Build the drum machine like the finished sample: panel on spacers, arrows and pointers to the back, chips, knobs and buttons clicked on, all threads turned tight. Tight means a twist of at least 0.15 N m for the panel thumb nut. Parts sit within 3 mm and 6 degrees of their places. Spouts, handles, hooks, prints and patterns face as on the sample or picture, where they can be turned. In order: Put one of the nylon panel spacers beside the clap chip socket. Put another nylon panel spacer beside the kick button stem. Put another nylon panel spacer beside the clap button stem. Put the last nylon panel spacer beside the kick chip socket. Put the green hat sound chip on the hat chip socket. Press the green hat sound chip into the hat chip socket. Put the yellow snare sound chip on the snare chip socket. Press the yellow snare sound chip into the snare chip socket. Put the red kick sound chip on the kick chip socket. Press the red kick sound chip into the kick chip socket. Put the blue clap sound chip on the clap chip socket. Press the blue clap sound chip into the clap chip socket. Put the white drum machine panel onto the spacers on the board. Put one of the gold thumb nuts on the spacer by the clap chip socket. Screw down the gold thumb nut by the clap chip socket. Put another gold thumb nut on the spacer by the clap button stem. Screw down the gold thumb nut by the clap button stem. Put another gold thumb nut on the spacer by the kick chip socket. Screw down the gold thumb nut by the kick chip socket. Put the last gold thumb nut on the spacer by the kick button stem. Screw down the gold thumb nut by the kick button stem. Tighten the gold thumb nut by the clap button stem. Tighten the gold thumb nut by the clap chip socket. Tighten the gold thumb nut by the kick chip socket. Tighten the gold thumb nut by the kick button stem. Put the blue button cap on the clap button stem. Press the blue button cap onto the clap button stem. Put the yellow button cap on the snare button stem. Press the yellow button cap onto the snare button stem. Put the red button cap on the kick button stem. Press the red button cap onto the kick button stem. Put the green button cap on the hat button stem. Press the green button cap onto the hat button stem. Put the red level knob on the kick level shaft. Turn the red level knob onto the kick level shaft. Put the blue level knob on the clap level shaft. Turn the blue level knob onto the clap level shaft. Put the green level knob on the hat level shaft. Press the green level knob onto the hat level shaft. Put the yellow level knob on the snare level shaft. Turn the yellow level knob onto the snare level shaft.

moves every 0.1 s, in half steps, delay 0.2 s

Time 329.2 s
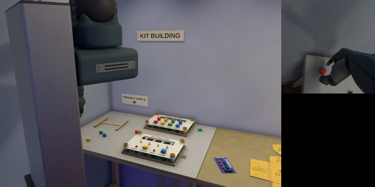C515 R410626526498600499458500591026t515518624i515575625m506544574e433487489

R502514497
hold
hold
hold
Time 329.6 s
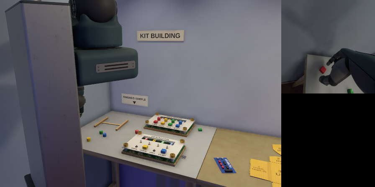C515 R410628525498600499458500591026t515518624i515575625m506544574e433489489

hold
R497504508t501506500i500496500
R494508515
R495518514t500505500i500496500
